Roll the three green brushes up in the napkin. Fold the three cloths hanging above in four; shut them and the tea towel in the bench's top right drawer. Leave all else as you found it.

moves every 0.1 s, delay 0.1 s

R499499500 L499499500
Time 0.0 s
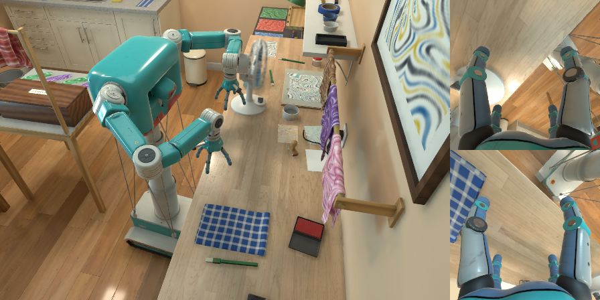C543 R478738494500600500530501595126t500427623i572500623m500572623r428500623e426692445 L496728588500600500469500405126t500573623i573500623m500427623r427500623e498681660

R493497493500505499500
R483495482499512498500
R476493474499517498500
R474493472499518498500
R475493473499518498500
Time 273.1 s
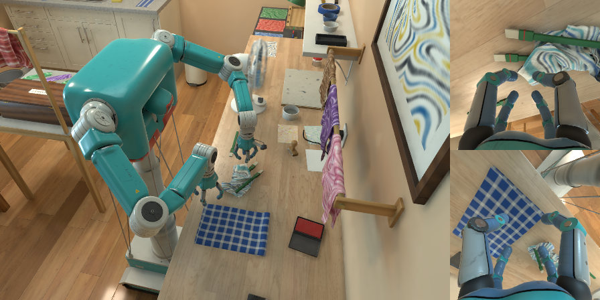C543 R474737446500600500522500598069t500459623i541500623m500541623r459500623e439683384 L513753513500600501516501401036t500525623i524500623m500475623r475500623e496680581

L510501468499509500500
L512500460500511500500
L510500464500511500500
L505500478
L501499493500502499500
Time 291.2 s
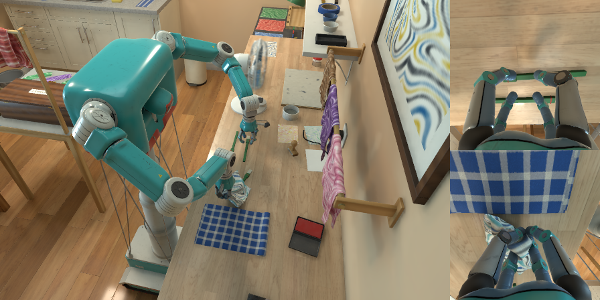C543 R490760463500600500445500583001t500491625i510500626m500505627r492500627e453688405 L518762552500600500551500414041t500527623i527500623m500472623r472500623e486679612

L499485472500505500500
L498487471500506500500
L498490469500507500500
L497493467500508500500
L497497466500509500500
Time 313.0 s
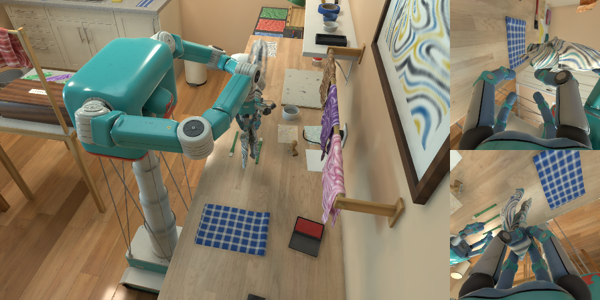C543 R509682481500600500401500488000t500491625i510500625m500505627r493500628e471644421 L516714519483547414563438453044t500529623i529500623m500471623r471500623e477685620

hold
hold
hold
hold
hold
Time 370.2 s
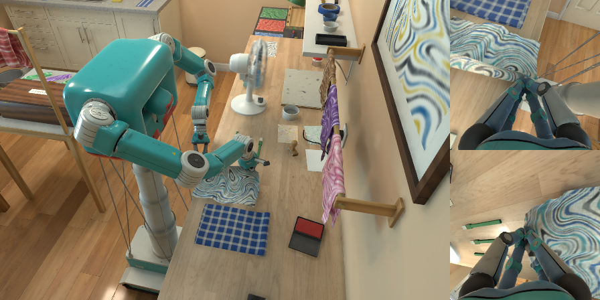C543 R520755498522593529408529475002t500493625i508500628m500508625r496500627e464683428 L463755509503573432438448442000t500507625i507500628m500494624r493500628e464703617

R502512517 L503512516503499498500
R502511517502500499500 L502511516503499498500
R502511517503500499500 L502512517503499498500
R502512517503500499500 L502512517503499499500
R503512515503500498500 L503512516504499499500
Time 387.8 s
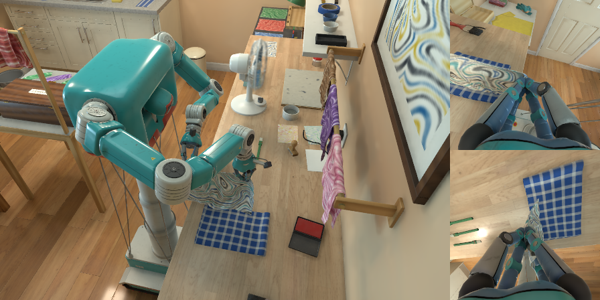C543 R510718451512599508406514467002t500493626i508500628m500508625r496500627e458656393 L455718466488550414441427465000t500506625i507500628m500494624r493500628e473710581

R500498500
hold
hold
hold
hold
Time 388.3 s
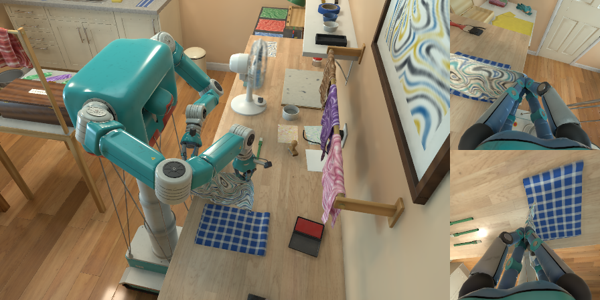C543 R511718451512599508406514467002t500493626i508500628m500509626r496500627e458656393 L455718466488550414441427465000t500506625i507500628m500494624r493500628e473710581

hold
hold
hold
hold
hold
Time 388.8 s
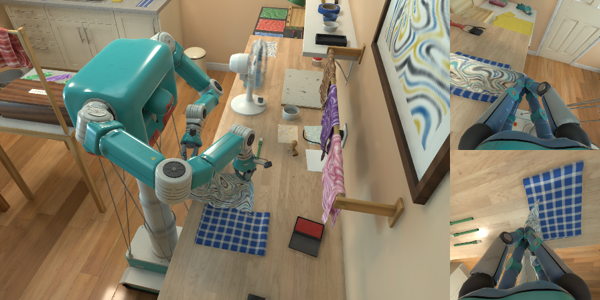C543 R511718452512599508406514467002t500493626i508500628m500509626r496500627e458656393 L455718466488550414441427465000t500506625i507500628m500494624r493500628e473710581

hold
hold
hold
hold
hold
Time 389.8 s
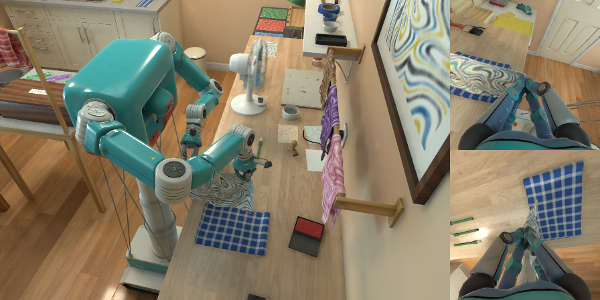C543 R511718452512599508406514467002t500493626i508500628m500509626r496500627e458656393 L455718466488550414441427465000t500506625i507500628m500494624r493500628e473710581

R500505504 L499505504
R500508505501501500500 L500508505502499499500
R500510506502501499500 L500510506503499499500
R500511507502500499500 L500511507503499499500
R501511507 L500511508502499499500
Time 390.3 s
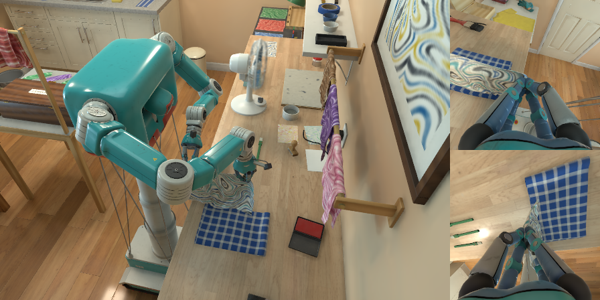C543 R511722454512599509406514468002t500493626i508500628m500509626r496500627e459659394 L455722468489552415441428463000t500506625i507500628m500494624r493500628e472711583

R501511507501500499500 L500511508502499499500
R501512509502501499500 L501511509503500498500
R501512511 L501512511503500498500
R502513513502500499500 L502513514503499499500
R503514517503500499500 L502514517504498499500
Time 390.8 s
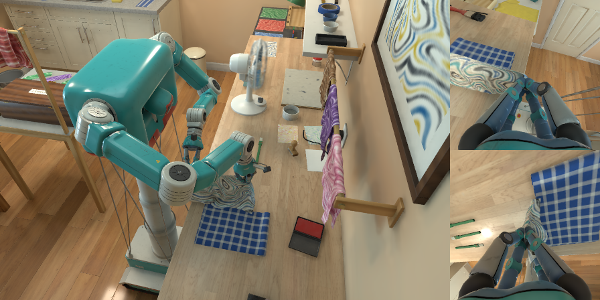C543 R512729458513598512406516469002t500493626i508500628m500509626r496500627e460664397 L456728473491557418439432459000t500506625i507500628m500494624r493500628e470711587

R503515520503501499500 L503515520504499498500
R503516522502501498500 L503516521504499498500
R504516522502500498500 L503516522504499498500
R504516522502500499500 L503516522504499498500
R503516522503500499500 L504516522504499498500e497495519
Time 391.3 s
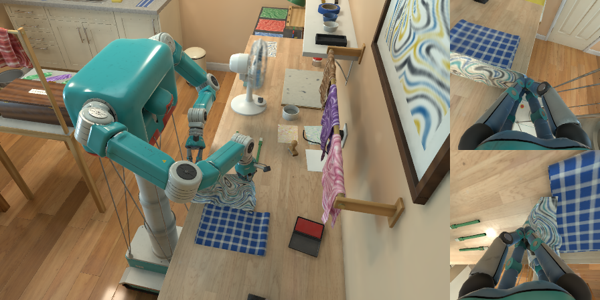C543 R514738469515597516406520471002t500493626i508500628m500509626r496500627e462670405 L458737483495562422439436453000t500507625i507500628m500494624r493500628e468711597

R503516522503501499500i472500485 L504516522504499498500e498495518
R504516522503501498500 L504516522504498498500e496495518
R504516522 L503516522504498498500e494496517
R503515522502500499500 L503516522505499498500e494496516
R503516522503500499500 L503516522505499498500e494496516
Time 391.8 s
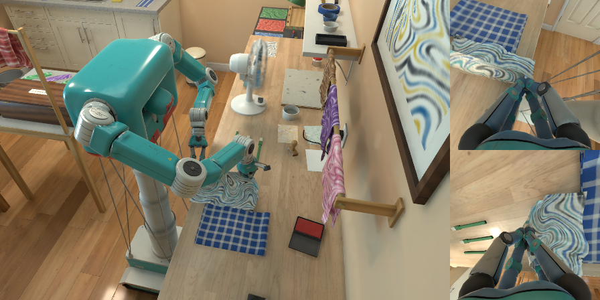C543 R517747480517596520407523472002t500493626i507500628m500509625r496500627e464677415 L461747495500568427438442447000t500507625i507500628m500494624r493500628e465709607

R503515521503501498500 L504515521504499498500
R503515520502501498500 L504515520504499499500
R503514518502500499500 L503514518504499499500
R503512516502500499500 L502513517503499498500
R503511515 L502513516503499498500
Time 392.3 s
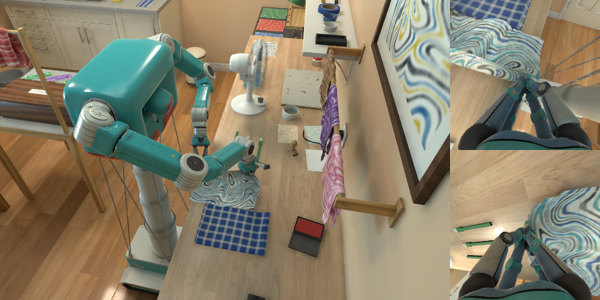C543 R519756492519595525407525474002t500493626i507500628m500508625r496500627e464683426 L463756506503574432437448442000t500506625i507500628m500494624r493500628e462706614

R502511514501501499500 L502512514503499499500
R502511514502500499500 L503512514503499499500
R502510514502500499500 L502511514502499499500
R502510514 L502511514502499499500
R502511514501501499500 L502512514503499499500
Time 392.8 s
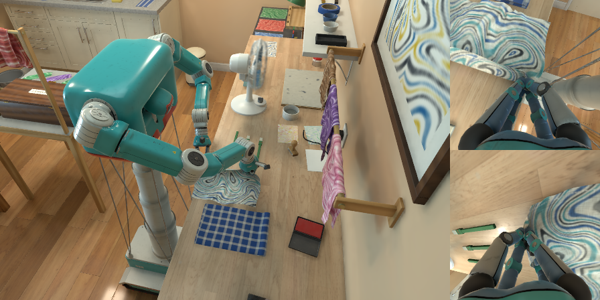C543 R520763499520594527407527475002t500493626i507500628m500508625r496500627e463687436 L465763514506577436437453438000t500506625i507500628m500494624r493500628e459705619

R502511514502501499500 L502512514503499499500
R502510513 L502511513502499499500
R501505508 L501506509502500499500
L500501504501500499500
hold
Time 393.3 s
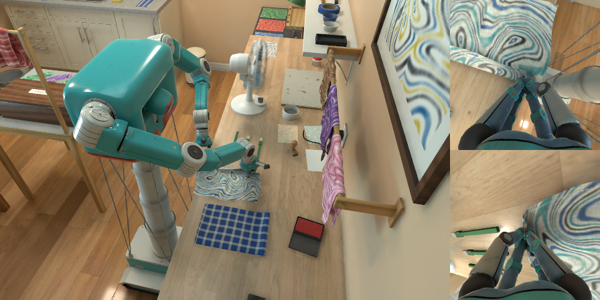C543 R522768506521593529407528477002t500493626i507500628m500508625r496500627e461690447 L466769520508579439437456435000t500507625i507500628m500494624r493500628e457704622

hold
hold
hold
R498499501 L499500503
R496498502 L498500506
R496498503 L497500508
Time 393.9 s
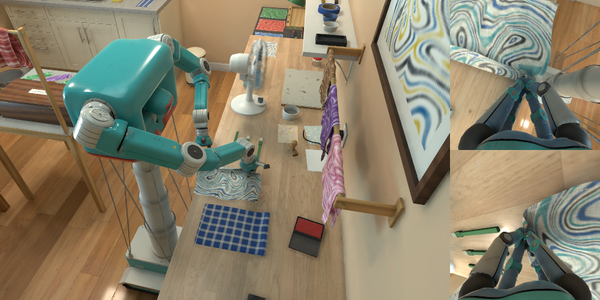C543 R522768506521593529407529477002t500493626i507500628m500508625r496500627e461690446 L466769521508579439437457435000t500507625i507500628m500494624r493500628e457704622

R496498503 L497499508
R495498503 L498498507t500487492i479500489m500515491r521500489
R495498502 L498498506t500490494i484500492m500511494r516500492
R496498502501500500500 L498498506e493499506
R496498503i473500485m500478486r524500486 L498499507t500490495m500510495r516500493e491500506
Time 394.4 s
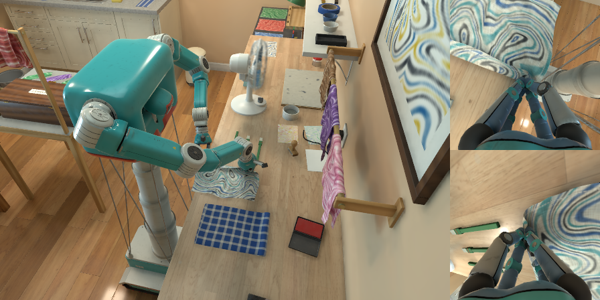C543 R519768507521593529407529477002t500493626i507500628m500508625r496500627e461690445 L465769525508579440437457435000t500507625i507500628m500494624r493500628e455702625

Rt500510493i482500491m500486491r515500492 L498499505t500495497i491500495m500504497r509500495e494500504
Rt500496497i502500497m500501496r497500497 Lt500507499i505500497m500493499r496500497
Rt500488498i510500495m500512498r484500497 Lt500511498i513500495m500486499r490500494
Rt500485499i516500494m500513498r485500495 Lt500515499i516500496m500484500r484500496
Rt500488499i517500495m500513499r480500495 Lt500511499i514500497r486500497
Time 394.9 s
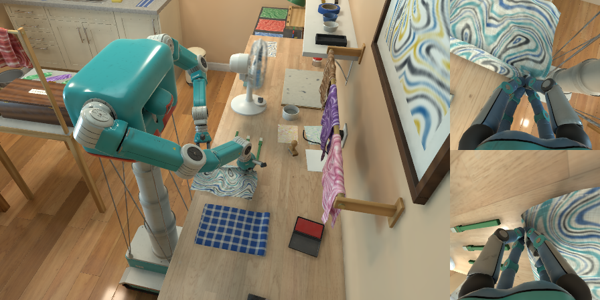C543 R519768508521593530407529477009t500489623i508500626m500512623r494500626e461690445 L465769527508579440437457435010t500512624i510500625m500489623r491500625e453702627

Rt500495500i510500499m500506500r489500499 Lt500505500i507500500m500494501r492500500
Rr495500501
Ri500500501 Lm500497501
Rt500501500r501500501
Lm500496501
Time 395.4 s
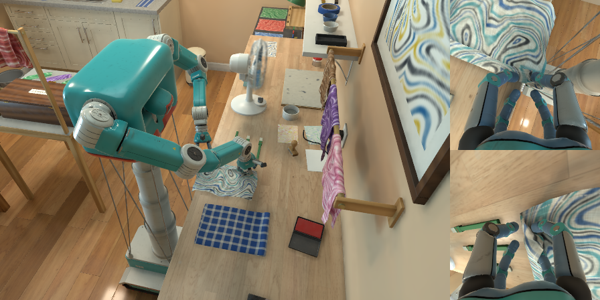C543 R519768508521593530407529477031t500478623i522500622m500522623r477500623e461690445 L465769527508579439437457435029t500522623i522500623m500480623r478500623e453702627

Rm500499500
hold
R500499501t500499500i501500500m500501500r499500500 L499499501i501500500m500494501r499500500
R501498506502500499500m500501500 L500499506
R503497511505500497500 L501498511m500494501
R504497514507499497500 L502498514
R504497514507499497500 L501498514
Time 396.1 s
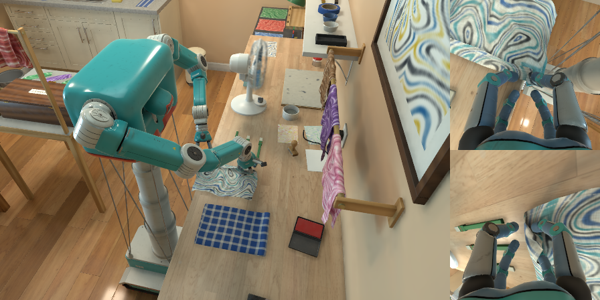C543 R519767511523592533408531478032t500477623i523500623m500523623r477500623e460691446 L465769529508579440437457435031t500522624i523500623m500477623r477500623e453700629

R504496514507500497500 L501498513
R503495512507500497500t500498500i502500500m500502500r498500500 L502496513t500502500i502500500m500495501r498500500e496491509
R501489507 L504491514
R499483501 L505486514m500499500
R498479498 L507483514m500502500
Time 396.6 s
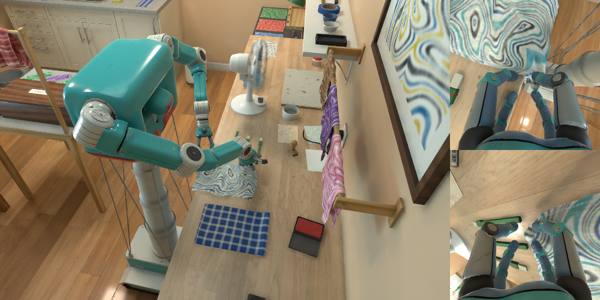C543 R521765517527586543409538481034t500476623i524500623m500524623r476500623e459692447 L466767536508579440437457435038t500524624i524500623m500472624r476500623e452694634

R497479497 L507482514m500503500
R497478497e507489484 L507482514
R497479498 L506484513
R498487498 L504490508
hold
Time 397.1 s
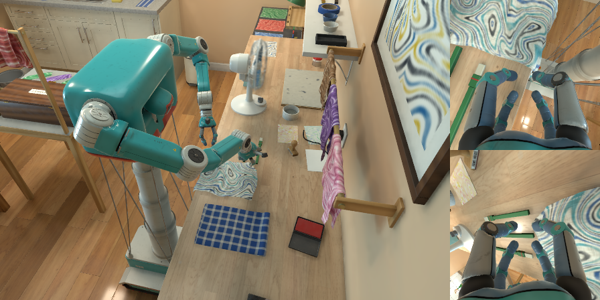C543 R520754516527586543410538481036t500475623i525500623m500525623r475500623e463687439 L470758544508579440437457435036t500524624i525500623m500475624r475500623e454683640

hold
hold
hold
hold
hold
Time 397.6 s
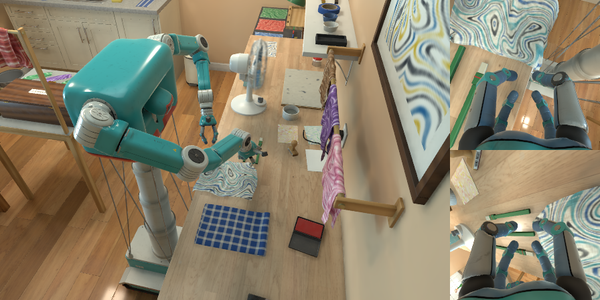C543 R520753516527586543409538481036t500475623i525500623m500525623r475500623e463687439 L471758545508579440437457435036t500524624i525500623m500475624r475500623e454682640

hold
hold
hold
R498498499500501500500t500499500i501500500m500501500 L500498500500499500500t500498500i499500500m500502500r501500500
R492497492500506501500t500496500i504500500m500504500r496500500 L505497500502494502500t500497499i497500499m500504499r503500499
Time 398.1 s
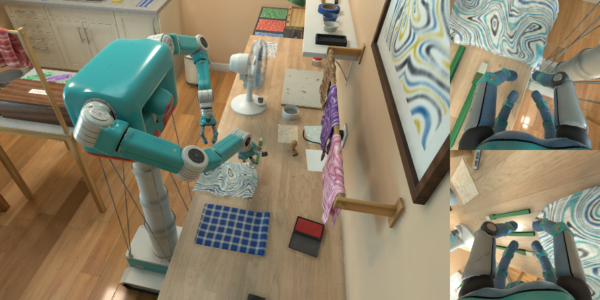C543 R520753516527586543409538481036t500475623i525500623m500525623r475500623e463687439 L471758545508579440437457435036t500524624i525500623m500475624r475500623e454682640

R486496484500511502500 L509496499505489505500t500493498i491500497m500509497r508500497
R483495480499514503500 L512496497506486506500t500498499i498500499m500503499r502500499
R482494480499514503500 L512496497506485506500t500495498i494500498m500507497r506500498
R482495481499514503500 L512496498507485506500t500502501i501500502m500498501r499500502
R482495481499514503500 L512495498507485506500t500499500i498500500m500502500r502500500
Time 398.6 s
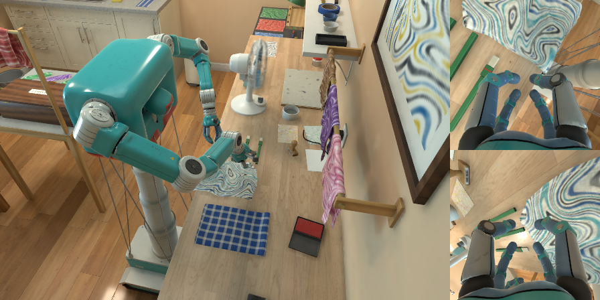C543 R513752507532588536406534500043t500472623i528500623m500528623r472500623e461688428 L476757544513585449458459419022t500518622i519500621m500482621r481500621e454686638

R482494480499514503500 L513495497506485505500t500495498i492500497m500508497r507500497
R482495480499514504500 L513495497506486505500t500502501i501500501m500498501r499500501
R482495481499514504500 L513495497506486506500
R482495481499514503500 L513496497507485506500t500504502
R481496481499514503500 L513497496507485506500
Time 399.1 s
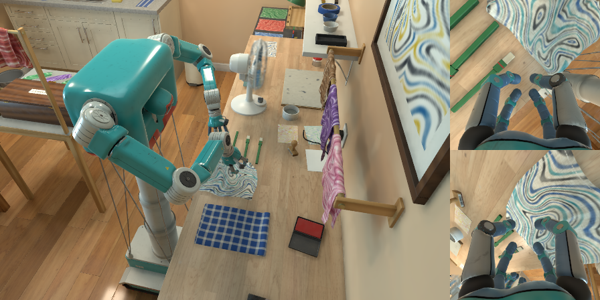C543 R503750496534590526407528524044t500471623i529500623m500529623r471500623e457691418 L484755543515592464485466407025t500520623i519500623m500481622r481500623e459691632

R479497481499514503500t500497500i503500500m500503500r497500500 L514497493506485506500t500499500i499500500m500499500r501500500
R477498482499513503500 L515499488506486505500t500496498i493500497m500506498r506500497
R474500483499513504500 L515501483506486505500t500498500i499500500m500501500r501500500
R472501484499514504500 L515502479506486506500t500497499i495500499m500504499r504500499
R471502484499514503500 L516502476507486506500t500494498i492500497m500508497r508500497
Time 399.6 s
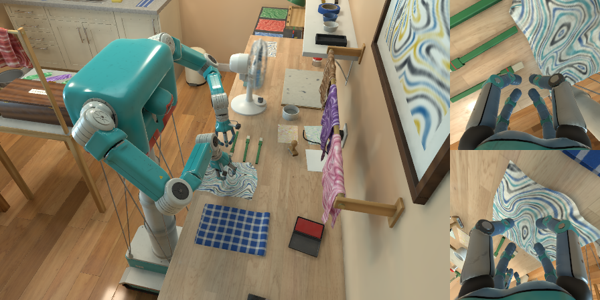C543 R491749486534593515415524547049t500469623i531500623m500531623r469500623e452694410 L492755537512597479515477404022t500518623i517500622m500482622r483500622e466698620

R470503484499513503500 L516503476507486505500t500501501i502500501m500499501r498500501
R470503484498513503500 L516503476506485505500
R470502485498513503500 L516503476506485506500
R471502485499513503500 L516503476506486506500
R472503485499514504500 L515504476506486505500
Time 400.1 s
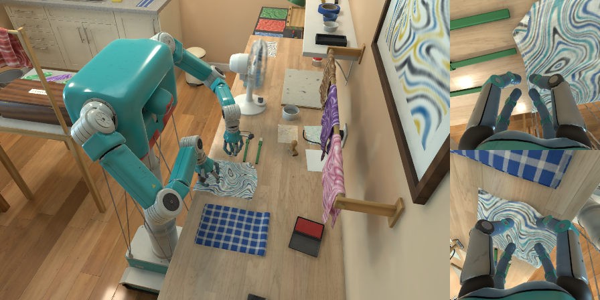C543 R475751477532595505428521566049t500469623i531500623m500531623r468500623e444700405 L501758525505600493542492410022t500518623i518500623m500482623r482500623e476703600

R473503486499513503500 L514505476506487505500
R476504489499511503500 L510507477503492503500
R479504492499509502500 L507510479
R481504494499509502500 L505512480
R484504495499508502500 L504512481500500499500
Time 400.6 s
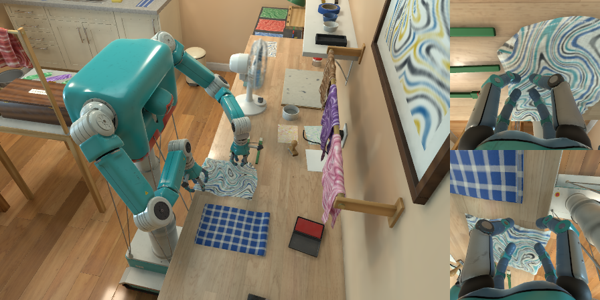C543 R462753471527596497443519580049t500469623i531500623m500531623r468500623e436705402 L507762512499600500555500417023t500518623i518500623m500482623r481500623e480703581

R490503497 L502511488
L501509496
R500499501500501500500 L500509500
R500498501 L499508500
R499498500500500500500 L499504500
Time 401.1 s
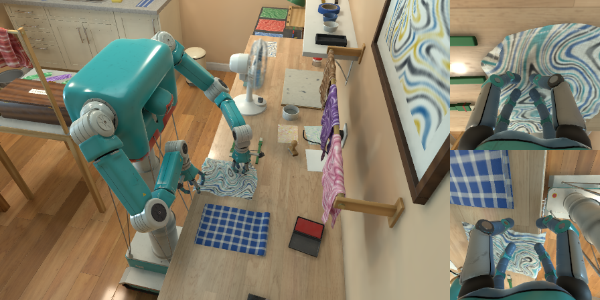C543 R459755470526597495448518583049t500469623i531500623m500531623r468500623e433707402 L508769508500600500555500417023t500518623i518500623m500482623r481500623e480704574

hold
R500499500
hold
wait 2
L499500500
L499501500
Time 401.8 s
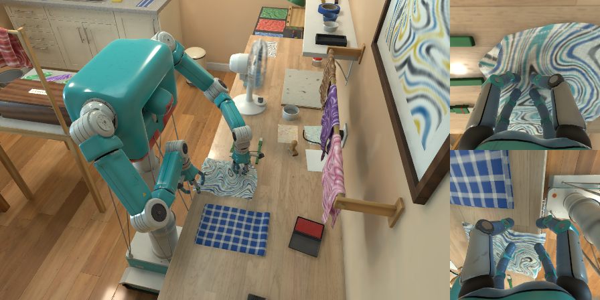C543 R459755469525597495447518583049t500469623i531500623m500531623r468500623e433707402 L508769508500600500555500417023t500518623i518500623m500482623r481500623e479705574

L499502500
L500502500
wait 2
Li501500500
Lt500501500
hold
L501499499
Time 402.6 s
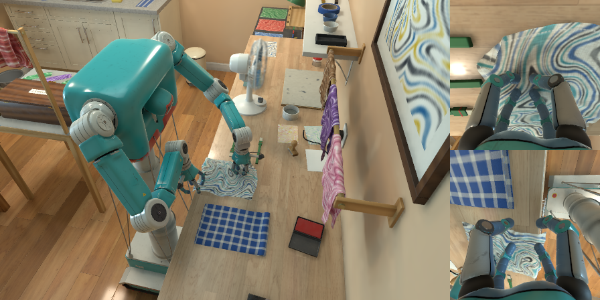C543 R459755469525597495447518583049t500469623i531500623m500531623r468500623e433707402 L508771508500600500555500417023t500518623i518500623m500482623r481500623e479705574

L503499498500501500500
L505499497500502500500
L505499496
L505499496500501500500
L504499496500502500500
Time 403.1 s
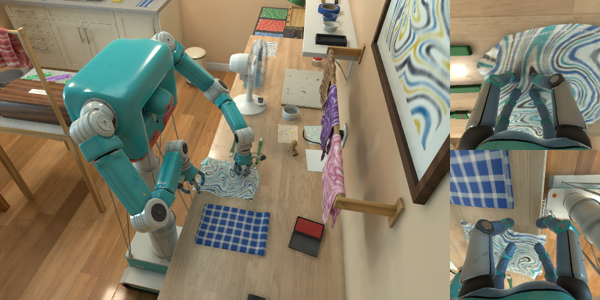C543 R459755469525597495447518583049t500469623i531500623m500531623r468500623e433707402 L510771507500600500553500416023t500519623i519500623m500482623r481500623e480704572

L504499497500502500500
L504499497
L503499498500501500500
hold
hold
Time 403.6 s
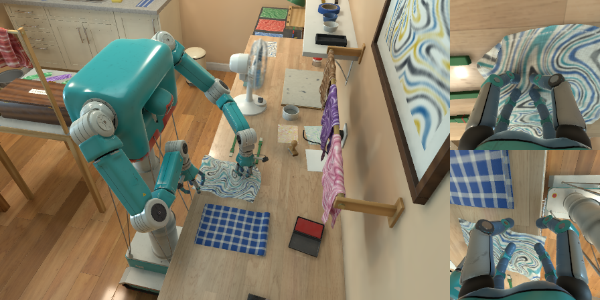C543 R459755469525597495447518583049t500469623i531500623m500531623r468500623e433707402 L512771505500600500551500414023t500519623i519500623m500482623r481500623e481702569

hold
L501488502500499500500t500503500i502500500m500497500r498500500
L503478506t500506500i504500500m500495500r496500500
L510478519500498500500t500505500i505500500m500495500r495500500
L516484532500498500500t500502500
L520487538r498500500
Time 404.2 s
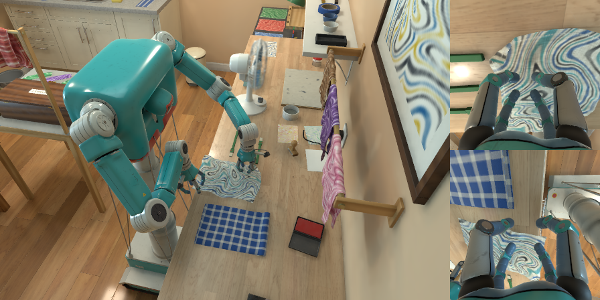C543 R459755469525597495447518583049t500469623i531500623m500531623r468500623e433707402 L514764509500600500553500415032t500524623i522500623m500478623r478500623e483700573

L520488539500499500500
L519490538500498500500
L518492537e500495525
L517496536500499500500e498497522
L515501534
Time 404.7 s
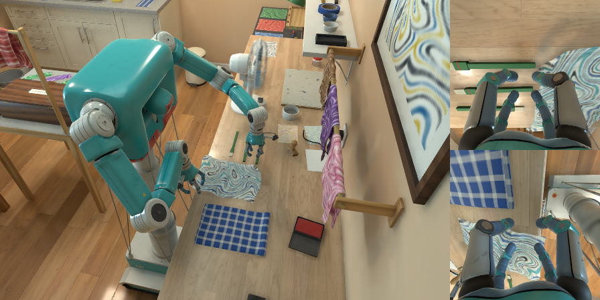C543 R459755469525597495447518583049t500469623i531500623m500531623r468500623e433707402 L525759529500600500555500417034t500524623i524500623m500476623r476500623e485697589

L513505533
L511507530
L507504518
L502501506
hold
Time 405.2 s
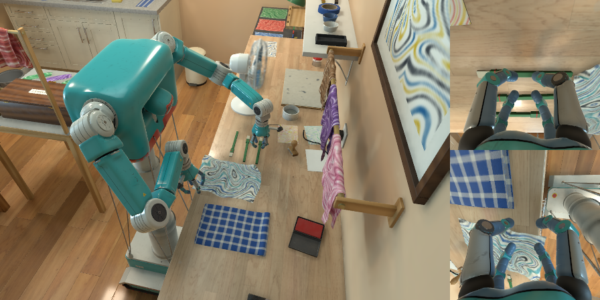C543 R459755469525597495447518583049t500469623i531500623m500531623r468500623e433707402 L532762545499600500555500417034t500524623i524500623m500476623r476500623e484695597

hold
L498505500i499500500
L498512500t500496498i494500498m500506498r506500498
L498515500t500498500i498500500m500502500r502500500
L499514500t500497499i495500498m500505498r505500498
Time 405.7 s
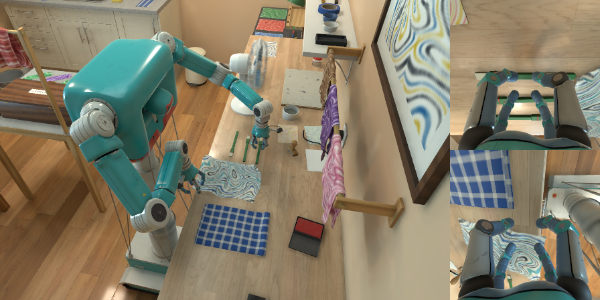C543 R459755469526597495447518583049t500469623i531500623m500531623r468500623e433707402 L531765545500600500555500417032t500523623i522500623m500477623r477500623e483696596

L498513500t500500501i501500501m500499501r499500501
L499510500t500498499i496500499m500504499r504500499
L499505500t500501501i502500501m500498501r498500501
Lr499500501
Lt500501501i502500501m500498501r498500501
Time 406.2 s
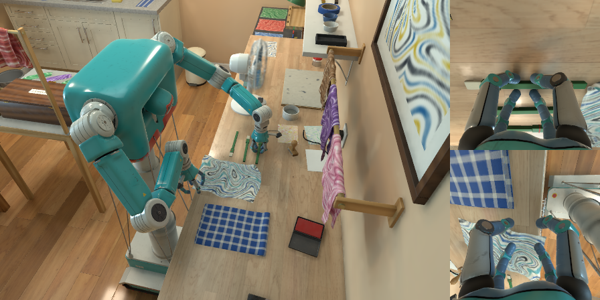C543 R459755469525597495447518583049t500469623i531500623m500531623r468500623e433707402 L531771545500600500555500417026t500520622i519500622m500481622r481500622e482698594

hold
Lt500497500i497500500m500503500r503500500
Lt500496500i496500500m500504500r504500500
Lt500495500i495500500m500504500r504500500
Lt500495500i496500500m500504500r504500500
Lt500495500i495500500m500504500r505500500
Lt500501500i497500500m500501500r499500500
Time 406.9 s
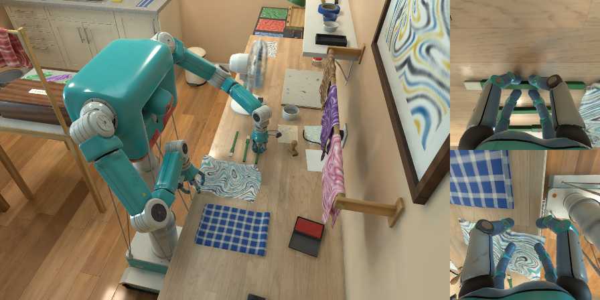C543 R459755469526597495447518583049t500469623i531500623m500531623r468500623e433707402 L531771544500600500555500417019t500515624i516500623m500483623r483500623e482698594

Lt500497498i495500498m500505498r505500498
Lt500493496i491500495m500510495r510500495
Lt500490495i488500493m500513493r514500493
hold
hold
L500494500i490500495
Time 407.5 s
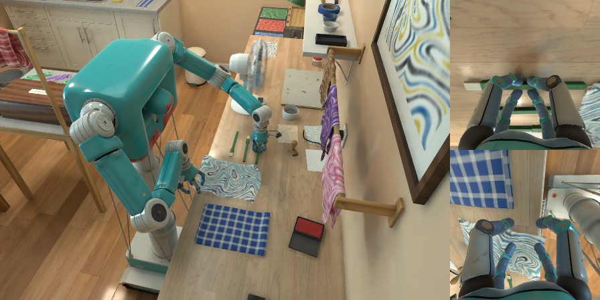C543 R459755469525597495447518583049t500469623i531500623m500531623r468500623e433707402 L531771544500600500555500417015t500514622i514500622m500485622r485500622e482698594

L499489500
L496484499
L491483497
L486484494
L483486491
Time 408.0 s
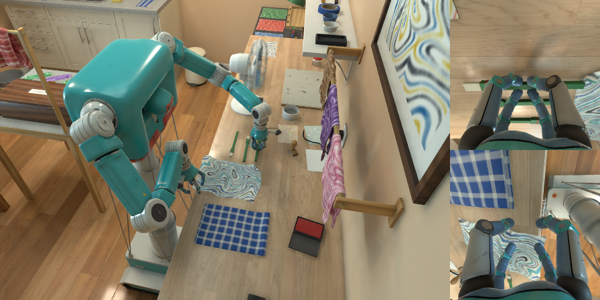C543 R459755469525597495447518583049t500469623i531500623m500531623r468500623e433707402 L530766544500600500555500417015t500514622i514500622m500485622r486500622e482697597

L477490486t500494497i489500495
L470494481
L465496478r510500495e491512496
L462497475
L461498474
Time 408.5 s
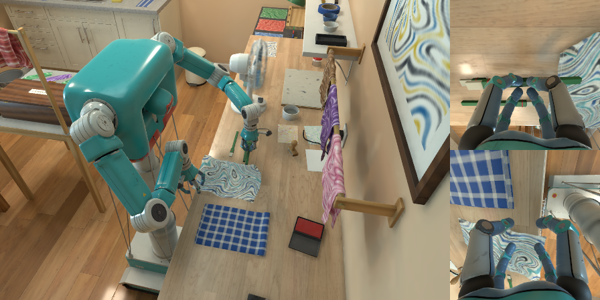C543 R459755469525597495447518583049t500469623i531500623m500531623r468500623e433707402 L516762536500600500555500417013t500513622i514500622m500486622r487500622e480699598

L460499474
L461499474
L461499474
L461499474
L461499474
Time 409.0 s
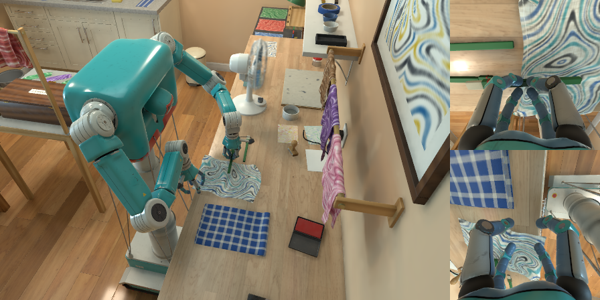C543 R459755469525597495447518583049t500469623i531500623m500531623r468500623e433707402 L496761521500600500555500417013t500513622i514500622m500486622r487500622e476706591

L464499476
L467501478e499504481
L473503481e501501483
L481505485e497504486
L485507488
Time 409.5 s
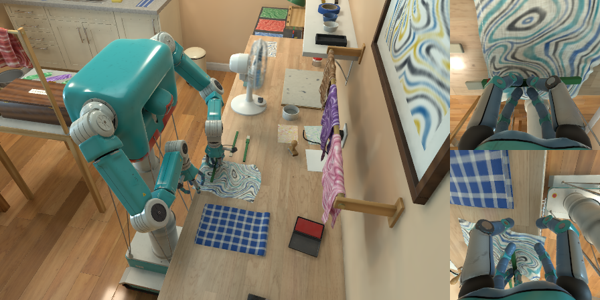C543 R459755469525597495447518583049t500469623i531500623m500531623r468500623e433707402 L477762509500600500555500417013t500513622i514500622m500486622r487500622e474710581

L487509491
L493509495
L498510499
L500510500
L499509500
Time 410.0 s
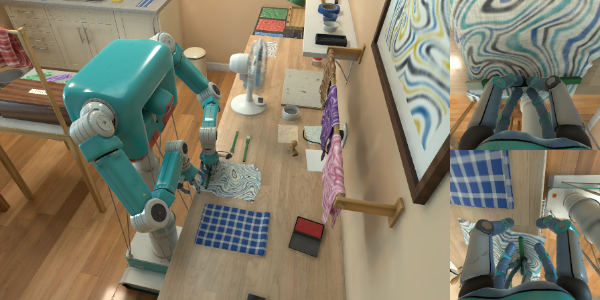C543 R459755469526597495447518583049t500469623i531500623m500531623r468500623e433707402 L473767505500600500555500417013t500513622i514500622m500486622r487500622e471712577

L499505501
L499503501
hold
hold
hold
hold
